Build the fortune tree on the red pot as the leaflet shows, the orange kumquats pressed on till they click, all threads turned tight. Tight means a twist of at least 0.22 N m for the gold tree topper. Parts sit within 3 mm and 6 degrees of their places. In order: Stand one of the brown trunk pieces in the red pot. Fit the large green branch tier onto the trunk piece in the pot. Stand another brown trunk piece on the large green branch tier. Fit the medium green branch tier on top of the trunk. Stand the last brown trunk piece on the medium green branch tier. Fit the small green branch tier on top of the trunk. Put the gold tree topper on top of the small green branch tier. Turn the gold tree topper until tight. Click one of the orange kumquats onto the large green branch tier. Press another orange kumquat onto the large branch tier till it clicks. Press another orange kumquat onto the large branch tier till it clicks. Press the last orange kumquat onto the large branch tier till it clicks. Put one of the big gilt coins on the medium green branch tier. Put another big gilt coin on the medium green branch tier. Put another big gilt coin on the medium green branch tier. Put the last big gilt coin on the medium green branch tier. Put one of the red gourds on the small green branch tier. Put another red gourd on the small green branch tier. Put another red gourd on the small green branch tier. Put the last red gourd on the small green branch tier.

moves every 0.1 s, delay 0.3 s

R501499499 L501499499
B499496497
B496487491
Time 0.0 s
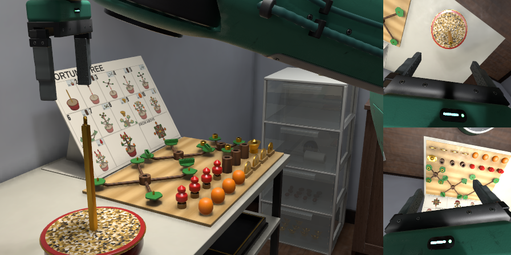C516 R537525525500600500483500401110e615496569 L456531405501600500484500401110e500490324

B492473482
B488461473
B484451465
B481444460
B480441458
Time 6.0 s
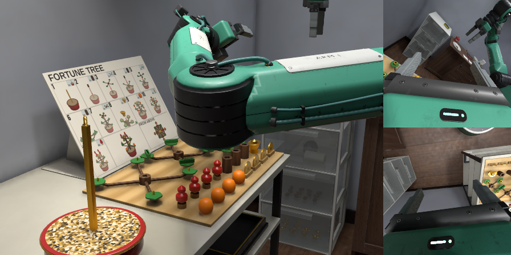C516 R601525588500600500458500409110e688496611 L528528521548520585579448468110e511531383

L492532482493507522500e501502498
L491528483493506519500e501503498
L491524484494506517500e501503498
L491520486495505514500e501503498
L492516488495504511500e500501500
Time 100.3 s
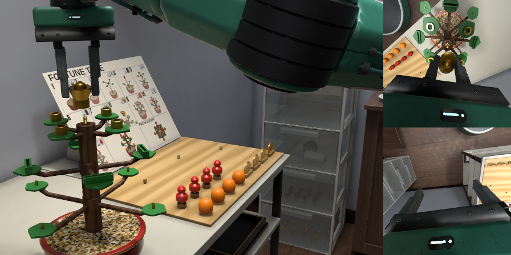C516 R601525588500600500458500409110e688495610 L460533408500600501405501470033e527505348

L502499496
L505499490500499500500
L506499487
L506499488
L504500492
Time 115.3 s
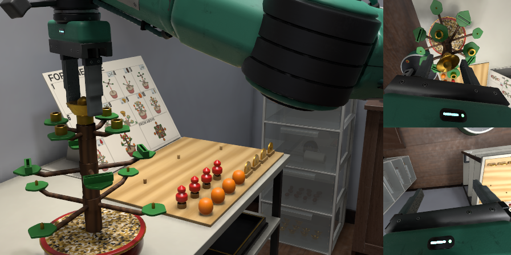C516 R601525588500600500458500409110e688496610 L463538403501600500429500570060e530508343

L501499500500460500500
L501499500500476500500
L501499500500489500500
hold
hold
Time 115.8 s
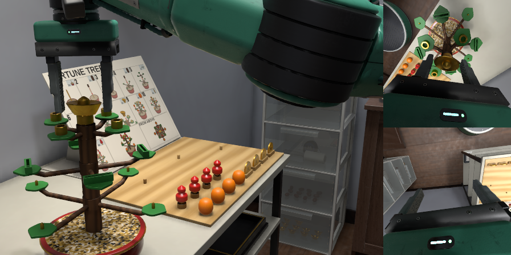C516 R601525588500600500458500409110e688495611 L463538403501600500400501491060e530507343

L502499499500500500460
L502499499500500501460
L501499500500500501460
L501499500500500500490
L501499500500504501490
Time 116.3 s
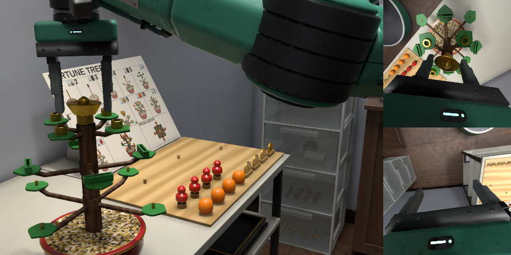C516 R601525588500600500458500409110e688495611 L463538403501600500401501484052e530507344

L501499500500522501490
L501499500500541500500
L501499500500551500500e500498501
L501499500500553500500
L502499500500553500500
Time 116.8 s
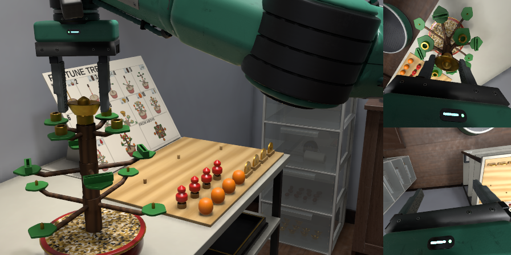C516 R601525588500600500458500409110e688495611 L463538403501600500400501506051e530508343

L502499500500553500500
L502499500500553500500
L502499499500553500500
L502499499500553500500e499500501
L502499499500553500500
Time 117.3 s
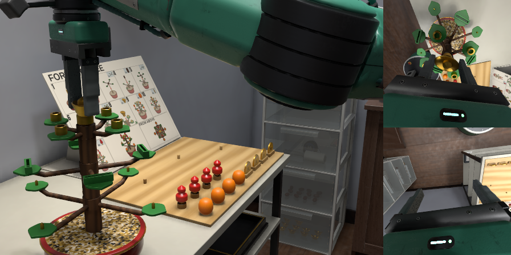C516 R601525588500600500458500409110e688496610 L462538403500600500448500585051e530508344

L502499499500552500500
L502499499500552500500
L502499498500553500500e499500501
L502498498500553500500
L502498498500553500500
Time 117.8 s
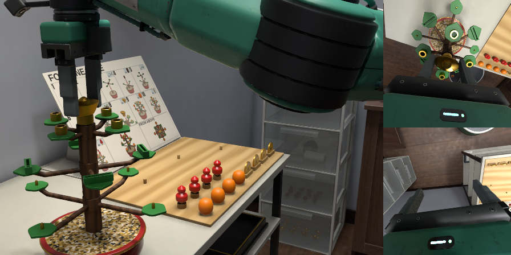C516 R601525588500600500458500409110e688495611 L462538403500600500541500591051e530509344

L502498498500553500500
L502498498500553500500e499497502
L502498497499552500500
L501498497499552500500
L501498498499553500500
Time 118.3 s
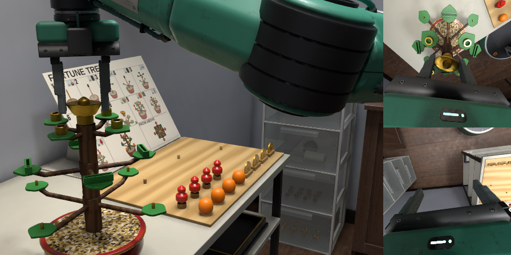C516 R601525588500600500458500409110e688495611 L463538403500600501599500517051e530509344

L501498497500553500500
L501498497500552500500
L501498498499552500500
L500498498499553500500e499498502
L500498498500553500500
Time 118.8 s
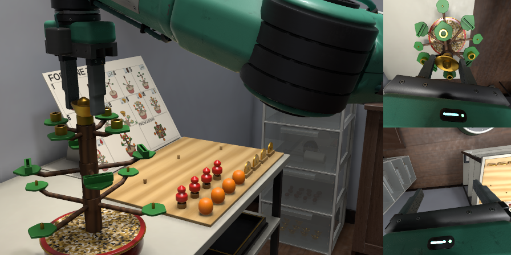C516 R601525588500600500458500409110e688496610 L463538403500600501570501429051e530510343

L500498498500553500500
L500498498499553500500
L500498498500549500500
L500498499500531500500
hold
